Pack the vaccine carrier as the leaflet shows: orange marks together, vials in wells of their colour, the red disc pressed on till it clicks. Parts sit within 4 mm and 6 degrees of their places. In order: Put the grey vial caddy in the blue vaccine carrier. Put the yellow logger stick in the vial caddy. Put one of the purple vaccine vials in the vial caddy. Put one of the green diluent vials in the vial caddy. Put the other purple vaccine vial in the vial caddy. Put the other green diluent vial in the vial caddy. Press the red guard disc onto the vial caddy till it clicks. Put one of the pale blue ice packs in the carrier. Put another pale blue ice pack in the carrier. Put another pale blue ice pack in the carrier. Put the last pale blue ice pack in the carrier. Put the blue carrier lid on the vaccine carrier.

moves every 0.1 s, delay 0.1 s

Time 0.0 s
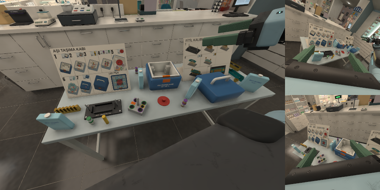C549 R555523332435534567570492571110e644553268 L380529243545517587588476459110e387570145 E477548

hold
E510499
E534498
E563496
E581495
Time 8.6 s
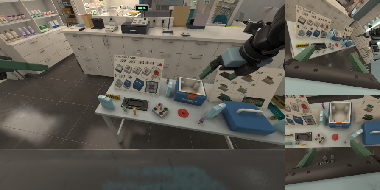C547 R576558328499591542600500501110e636543271 L420545322577547543563457435110e365577249 E500547

L522509504490499509500e502487520
L520511504490497509500e502486519
L517512504490496510500e501485518
L515509503492496511500e501483517
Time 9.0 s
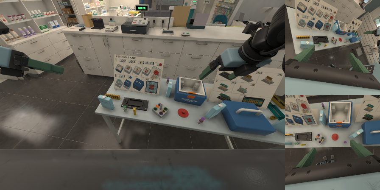C547 R576558329499591542600500501110e636543271 L429550324567564538571457445110e366571257 E500547

L513509502492495511500e501483516
L510509502493493511500e501482514
L507509502494492512500e501481512
L504507501495491512500e501480510
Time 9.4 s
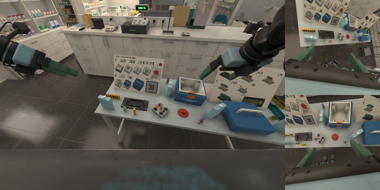C547 R576558328499591542600500501110e636543271 L433554325551578536583465457110e367563264 E500547

L501506502495490511500e501481509
L499507502496490510500e501482508
L497505502498490510500e500482506
L495504501499490510500e501482505
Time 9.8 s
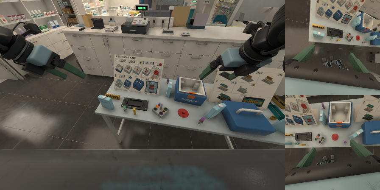C547 R576558328499591542600500501110e636543271 L433557326532587537593478472110e367555267 E500547

L494502501499490509500e501483504
L493502501499490508500e501484503
L493502501500491507500e501486502
L493501501501492507500e501487501
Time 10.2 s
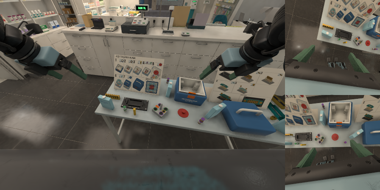C547 R576558329499591542600500501110e636543271 L430558327516590539598488486110e367549269 E500547

L493500501501492506500e501488501
L494500501500493505500e500490501
L494500501500495504500e500492501
L495499500501496503500e500494500
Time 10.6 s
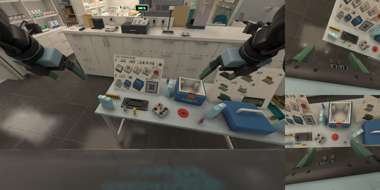C547 R576558328499591542600500501110e636543271 L427558327503591541600498497110e367543269 E500547

L497499500501497502500e500496499
L498499500501498501500
hold
hold
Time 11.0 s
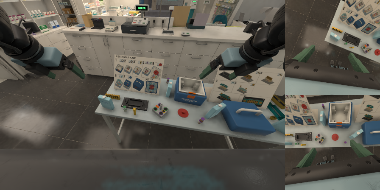C547 R576558329499591542600500501110e636543271 L426558327500590543600500501110e367543269 E500547

hold
hold
R497506502500502500460
R492514505500504500460
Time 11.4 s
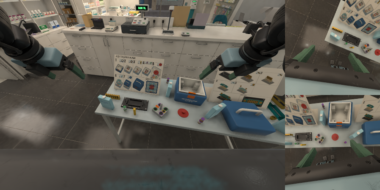C547 R576559329500591542600500500110e636543272 L426558327500590543600500501110e367543269 E500547

R485526510499508500460
R480536513499513500460
R477541515499516500462
R477541514499517500500
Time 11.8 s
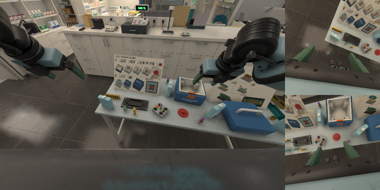C547 R568573334507591540598500482055e629549281 L426558327500591542600500501110e367543269 E500547

R478539513499518500500
R479538513499518500500e475509524
R479537513499518500500e476504522
R480536513499518501500e474510520
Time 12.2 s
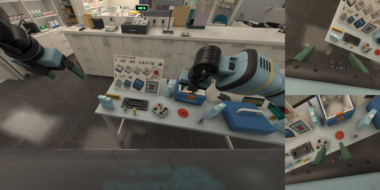C547 R558591340518592535590499456044e618553292 L426558327500591542600500501110e367543269 E500547

R479536512499518501500e472517519
R478538512499518501500e470520517
R477539513500518501500
R477540514500518501500
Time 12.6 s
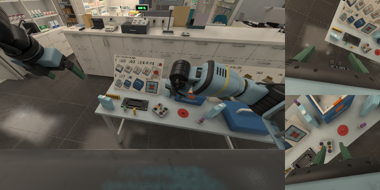C547 R550605345524593528576500435044e608559298 L426558327500590543600500501110e367543269 E500547

R476541513499516501500
R477538513500514501500
R483529510500509501500
R490518506500505500500
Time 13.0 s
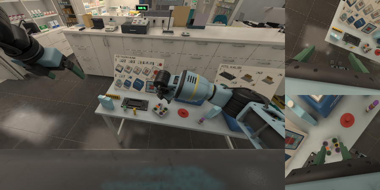C547 R539623351529594520558499418044e591570303 L426558327500591542600500501110e367543269 E500547

R496508503
R499502501
hold
hold
R499503500500500501500
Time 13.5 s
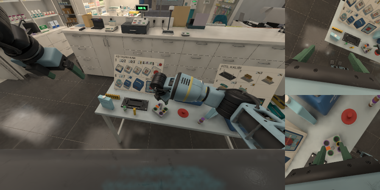C547 R538626352530593520556500417044e589571303 L426558327500590543600500501110e367543269 E500547

R498507500
R497512501500499500500
R496517501
R497520500500499500500
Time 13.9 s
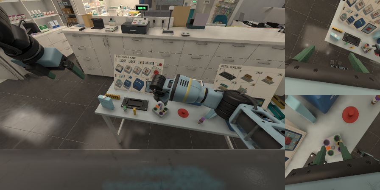C547 R537631353529594520557500418044e587574303 L426558327500591543600500501110e367543269 E500547

R499521500
R500521500
R500520500
R500514500
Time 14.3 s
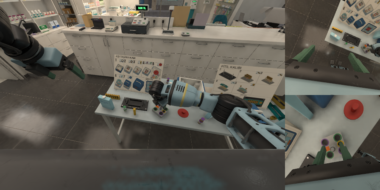C547 R536640353529594520557500418044e586578302 L426558327500591543600500501110e367543269 E500547

R499508500
R500504500
hold
hold
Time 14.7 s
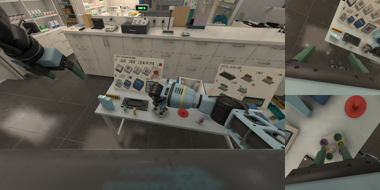C547 R536642353529594520558500418044e585579302 L426558327500590543600500501110e367543269 E500547

R500500500501500501464
hold
R500500500500500500500
hold
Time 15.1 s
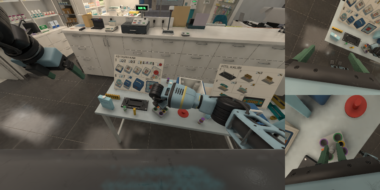C547 R536642353528594521558501418016e586579301 L426558327500590543600500501110e367543269 E500547

hold
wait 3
R500494500
R500488500
R500478501
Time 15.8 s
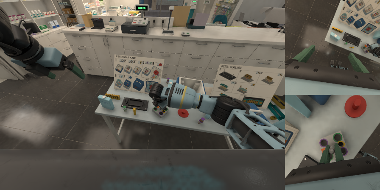C547 R536640352528594521558501418016e586578302 L426558327500591543600500501110e367543269 E500547

R501470500500498500500
R508464498500489500500
R516464496499480500500
R525468494499473500500
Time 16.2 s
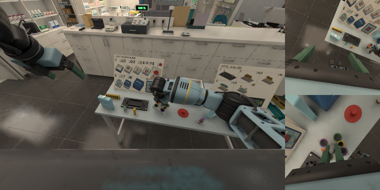C547 R539627352525594524567501426016e594571302 L426558327500590543600499501110e367543269 E500547

R530475493499469500500
R531480492499468500500e547480479
R529482492500468500500e545481476
R528484491500467500500e542484472
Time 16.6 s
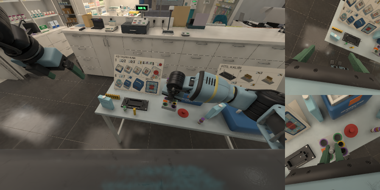C547 R551616349512594533593500464016e615562293 L426558327500591543600500501110e367543269 E500547

R528486491499467500500
R528486492500468500500
R529488491500468500500
R529489490499467500500
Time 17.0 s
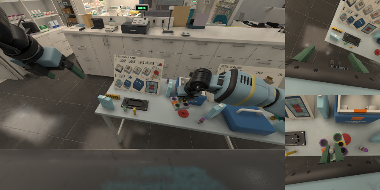C547 R564610345495594535599500513016e630557279 L426558327500590543600499501110e367543269 E500547

R530488490499467500500
R532488489500467500500
R534488488500467500500
R535487487500468500500
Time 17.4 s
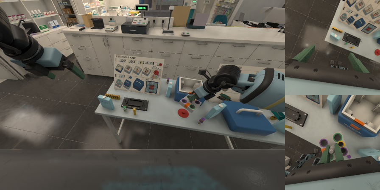C547 R578605340479594528581500559016e640553265 L426558327500590543600500501110e367543269 E500547

R536486487500471500500
R529489490500479500500
R519493494499487500500
R508497497
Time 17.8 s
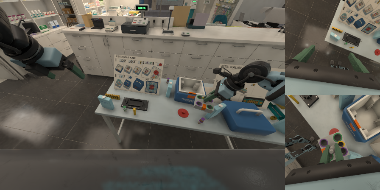C547 R591600335470594519554500584016e643550257 L426558327500590543600500501110e367543269 E500547

R502499499500498499500
R500500500
hold
B501500500
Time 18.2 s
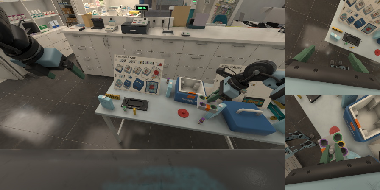C547 R592599335470594517551500586016e643550257 L426558327500591543600500501110e367543269 E500547

B507497502
B518491506
B530485510
L503502505499500501500 B541481514
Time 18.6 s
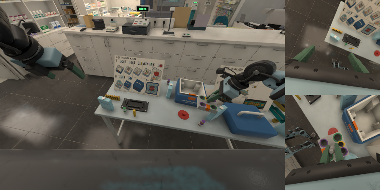C547 R593599335471594518551500586016e644550258 L426558327500590543600499501110e368543270 E500547

B549478516
B554475517
L499500501 B555474518
B553476518
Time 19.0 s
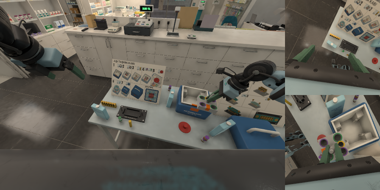C547 R592599335470594517551500586016e644550257 L426558327500591542600500501110e368543269 E500547

B547478516
B540482513
B530486510
B517492506
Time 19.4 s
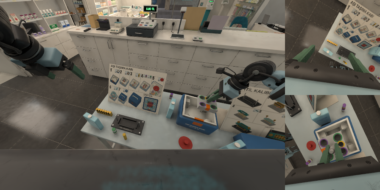C548 R592600335470594517551501586016e643550256 L426558327499591542600500501110e367542268 E500547

hold
hold
hold
hold
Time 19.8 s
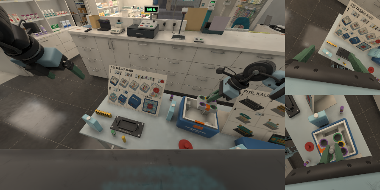C547 R593599335470594517551500586016e644550257 L426558327500591542600500501110e368543270 E500547

hold
hold
hold
hold
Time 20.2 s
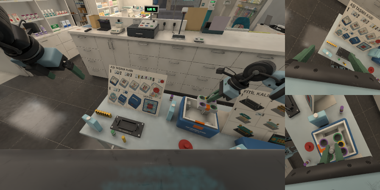C547 R592599335470594517551500586016e643550256 L426558327499591542600500501110e367543269 E500547

hold
hold
R499505501
R497512501
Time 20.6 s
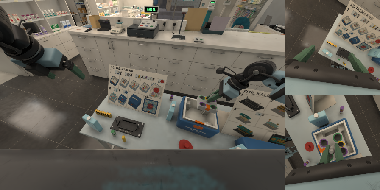C547 R592600335470594517551500586016e643551257 L426558327499591542600500501110e367543269 E500547

R496521502
R497527502
R498528501
R499525500
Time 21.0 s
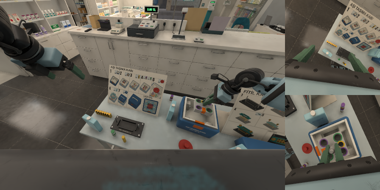C547 R591611336470594517551500586016e643554258 L426558327499591542600500501110e367543269 E500547

R500523499
R501520499
R500515500500500501500
R500509500
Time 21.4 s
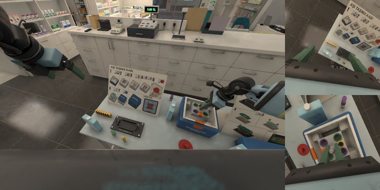C547 R591619336470594517551500586016e642556258 L426558327499591542600500501110e367543269 E500547

R500504500
hold
hold
R500501500
R500504500
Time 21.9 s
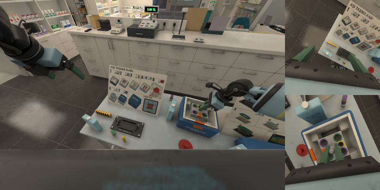C547 R591621336469594517551501586016e642557259 L426558327499591542600500501110e367543269 E500547

R500509500501501500500
R500513500
R501515499
R501516499
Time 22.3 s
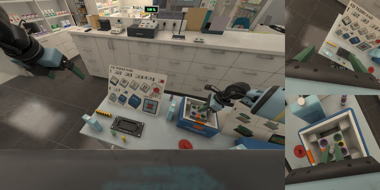C547 R591626336470594518551500586016e642558259 L426558327499591542600500501110e367543269 E500547

R500516500
R500515500
R500515500
R500514499
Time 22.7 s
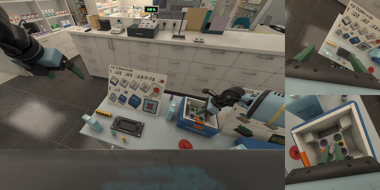C547 R591634336470594518551500586016e641561260 L426558327499591542600500501110e367543269 E500547

R500510500
R500506500
R500503500
hold
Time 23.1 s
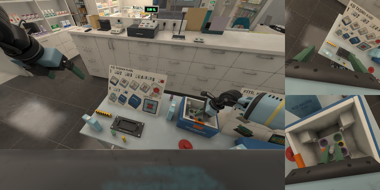C547 R591637336469593519551500586016e640562260 L426558327499591542600500501110e367543269 E500547

hold
R500501500500500499515
hold
R500500500
hold
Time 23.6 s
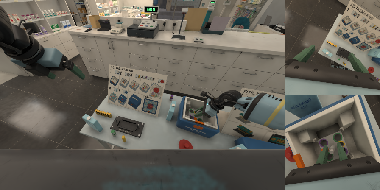C547 R591637336470594519551499586031e640562260 L426558327499591542600500501110e367543269 E500547

R500497500
R500492500
R500483500
R500474500
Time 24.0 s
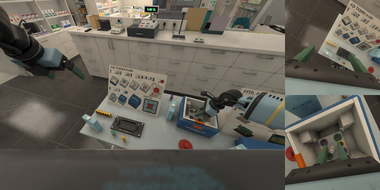C547 R591634336470594519551499586031e641561259 L426558327499591542600500501110e367543269 E500547

R498468501e503487498
R494464501
R482468501499501500514
R466476502499502500500
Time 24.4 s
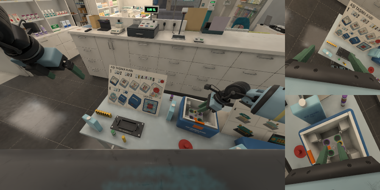C547 R589620336470594519552499586031e642556260 L426558327499591542600500501110e367543269 E500547

R454485503500503500500
R450493503500503500500
R448500501500503500500
R448503500500503500500e480506530
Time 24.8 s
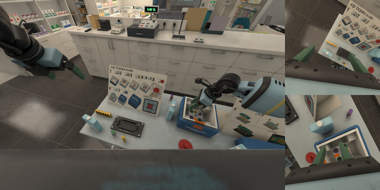C547 R569615337471594519555500583045e636559271 L426558327499591542600500501110e368543269 E500547

R448504497500503500500e478506530
R449503494500503500500e477508529
R450504489500504500500e475509527
R451503487500504500500
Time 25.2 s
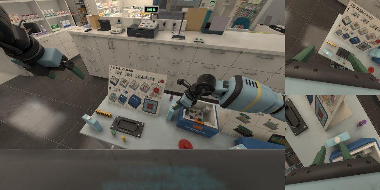C547 R546616334473594520559500580045e625562283 L426558327499591542600500501110e367543269 E500547

R451502484500503500500
R452505481500504500500
R453503479500504500500
R453503477500503500500
